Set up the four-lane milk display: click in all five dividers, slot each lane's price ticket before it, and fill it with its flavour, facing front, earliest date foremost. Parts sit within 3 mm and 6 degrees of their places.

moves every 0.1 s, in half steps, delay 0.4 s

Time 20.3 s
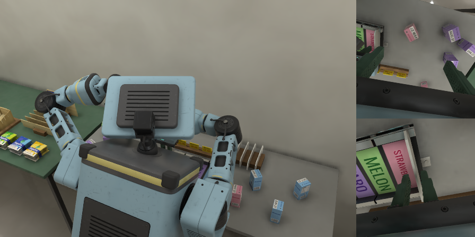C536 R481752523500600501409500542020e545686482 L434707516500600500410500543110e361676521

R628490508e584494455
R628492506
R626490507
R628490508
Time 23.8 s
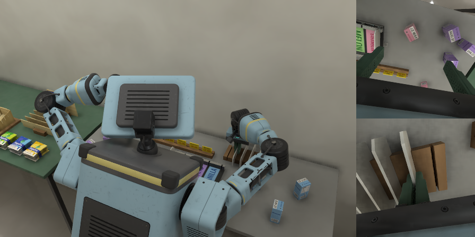C536 R566765532500600500409500542003e584697459 L434707516500600500410500543110e361676521

R491440499
R479436494e497464499
R445452486e494464502
R409472476
R387488473
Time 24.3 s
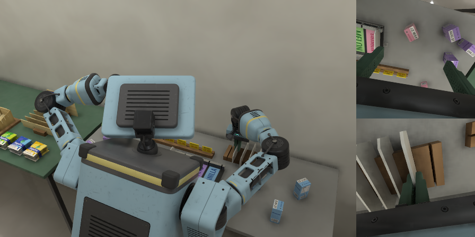C536 R565757532500600500409500542003e585693459 L434707516500600500410500543110e361676521

R377498469
R373502469
R373502469e458488534
R375504468e447486540
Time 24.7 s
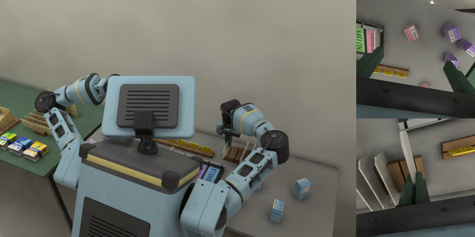C536 R548749528501600500409500542003e582687460 L434707516500600500410500543110e361676521

R377506469
R382512472
R394514475
R424520480
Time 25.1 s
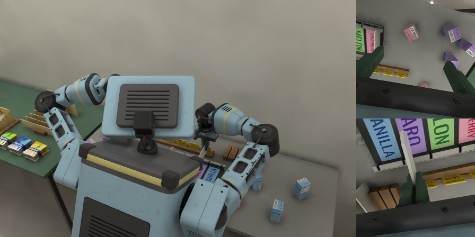C536 R520750521501600500409500542003e573685468 L434707516500600500410500543110e361676521

R455518489
R480512496
hold
hold
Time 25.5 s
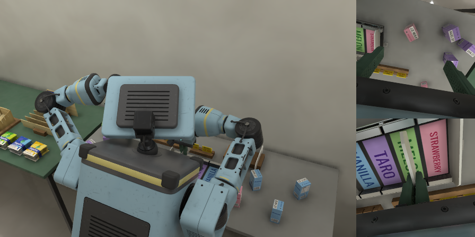C536 R499753517501600500409501542003e563685475 L434707516500600500410500543110e361676521

hold
hold
R499504498507500496500
R499508498515500493500
R499512498511500494500
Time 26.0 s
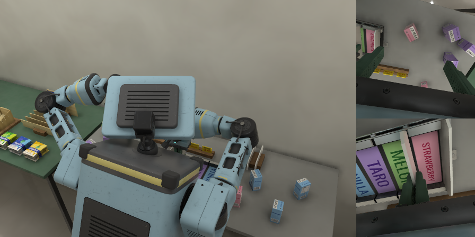C536 R495755516500600500409500542003e559686477 L434707516500600500410500543110e361676521

R500516500
R497518499
R496514495
R499512496
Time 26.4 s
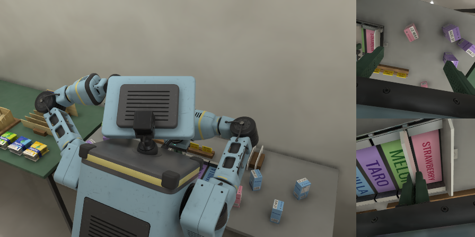C536 R495756516504600507409500542003e559685477 L434707516500600500410500543110e361676521

R499514498496500501500
R500518500491500505500
R501520502487500506500
R501522502491500505500e501514502
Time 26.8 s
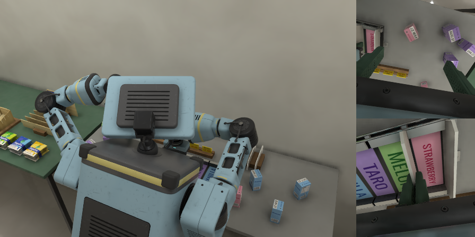C536 R495760515504600507409501542003e558687477 L434707516500600500410500543110e361676521

R500520500
R500516500
R500514500
R500506500
